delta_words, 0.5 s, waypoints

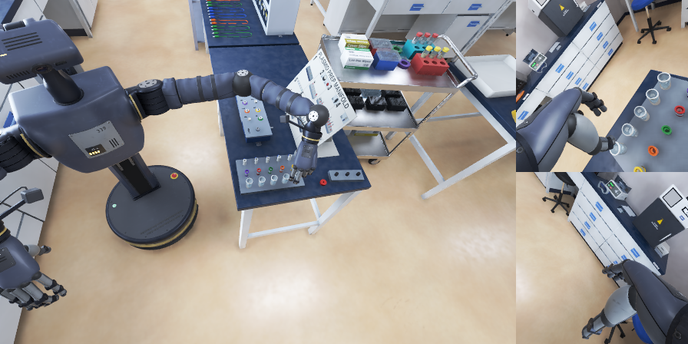R -426 628 73, 0 100 0, 58 0 -81, 96, tips 15 -12 123, 21 106 124, 4 106 125, -13 107 122, -28 104 102. L 205 727 434, 0 100 0, 22 0 98, 45, tips 15 -16 125, 24 -76 125, 6 -76 126, -10 -40 66, -22 -39 59. Base. Camera 1663, 8 86 51, 100 -9 0

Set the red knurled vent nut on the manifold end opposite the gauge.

R left 1 down 1 L right 110 down 40 away 20 ccw 52 close 7t500497500i500502500m500502500r500500500l500500501 B500500499
